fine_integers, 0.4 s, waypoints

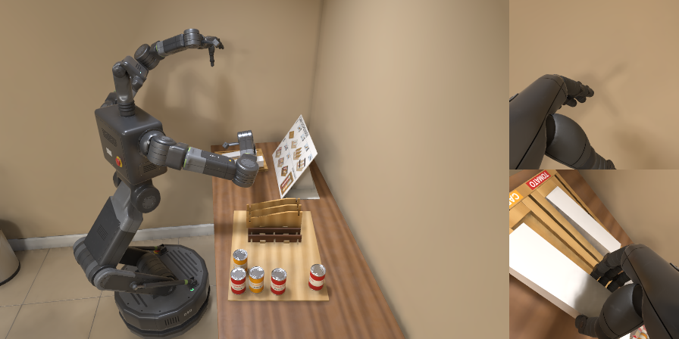R 537 -135 870, 17 -12 -98, 56 83 0, 45, tips 15 16 124, 20 76 126, 4 76 126, -13 76 122, -28 72 109. L 548 109 1366, 45 21 -87, -79 -36 -50, 96, tips 15 12 123, 21 -106 124, 4 -106 125, -13 -107 122, -28 -104 102. Base. Camera -477 -1281 1843, 56 61 -56, 74 -68 1
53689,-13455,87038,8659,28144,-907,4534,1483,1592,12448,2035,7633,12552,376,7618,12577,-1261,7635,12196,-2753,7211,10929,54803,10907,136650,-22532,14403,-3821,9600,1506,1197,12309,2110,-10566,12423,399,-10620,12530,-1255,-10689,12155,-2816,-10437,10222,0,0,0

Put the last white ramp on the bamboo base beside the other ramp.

56952,-7224,84438,8490,28099,-895,2977,1480,3000,12248,2111,6894,12451,414,7103,12456,-1230,7413,12142,-2745,7197,10928,54938,11054,136650,-22519,14565,-3765,9600,1506,1197,12309,2110,-10565,12424,399,-10619,12530,-1255,-10689,12154,-2816,-10437,10222,7,35,-1
